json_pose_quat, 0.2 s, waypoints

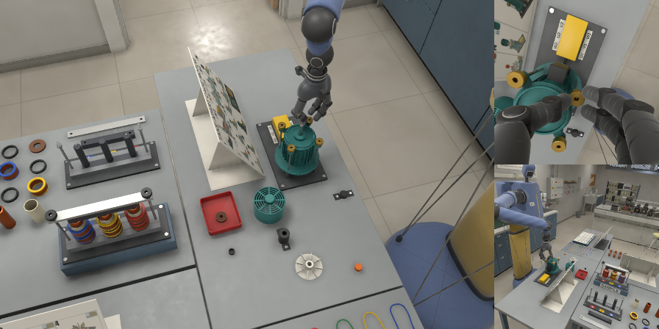R 583 -393 200, -1 0 -100, -96 -28 1, 13, tips 0 -19 177, 15 17 178, -15 17 178. Base. Camera 1033 484 1357, -15 -54 -83, -96 27 0
{"arm": {"position": [0.583, -0.393, 0.200], "rotation": [0.003, 0.799, -0.601, -0.003], "gripper": 0.013, "thumb": [0.000, -0.019, 0.177], "index": [0.015, 0.017, 0.178], "middle": [-0.015, 0.017, 0.178]}, "base": [0.000, 0.000, 0.000]}

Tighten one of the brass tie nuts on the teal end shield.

{"arm": {"position": [0.584, -0.394, 0.202], "rotation": [0.003, 0.910, -0.414, -0.003], "thumb": [0.000, -0.019, 0.176], "index": [0.015, 0.016, 0.178]}}
